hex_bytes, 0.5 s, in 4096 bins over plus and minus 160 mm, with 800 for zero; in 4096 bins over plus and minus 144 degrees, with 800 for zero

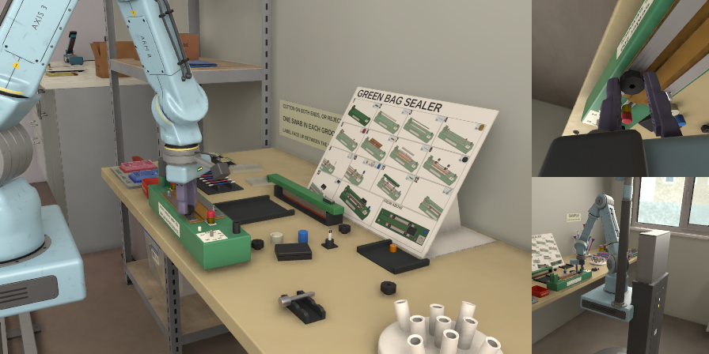R -154 336 954, 0 100 0, 37 0 93, 23. Base. Camera 417, 0 28 96, 100 0 0

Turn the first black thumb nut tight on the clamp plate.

87C855801800804B85FFF800800800
